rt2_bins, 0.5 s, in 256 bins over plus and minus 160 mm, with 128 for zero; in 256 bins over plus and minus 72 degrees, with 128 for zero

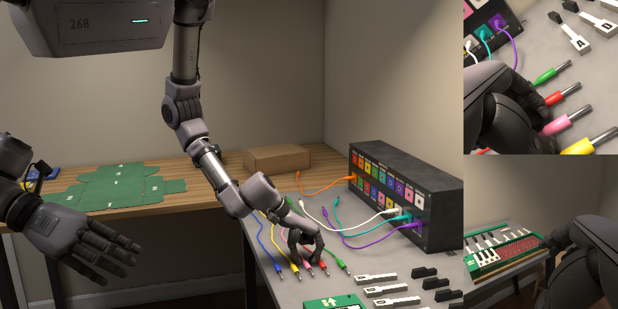R 257 -130 252, 10 66 -75, 97 8 21, 96, tips 15 -12 123, 26 105 124, 5 106 125, -16 106 122, -40 102 103. L 244 362 18, 8 -3 -100, -49 -87 -2, 22, tips 15 -29 125, 22 -66 125, 5 -65 125, -11 -40 66, -27 -37 59. Base. Camera 877 -357 596, -75 59 -29, 63 77 -6

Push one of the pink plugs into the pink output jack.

0 128 128 128 128 128 128 0 128 128 128 128 128 128 128 128 128 128 128 128 128 128 128 128 128 125 128 128 128 219 128 125 128 127 132 128 128 132 128 128 128 128 128 128 128 128 128 128
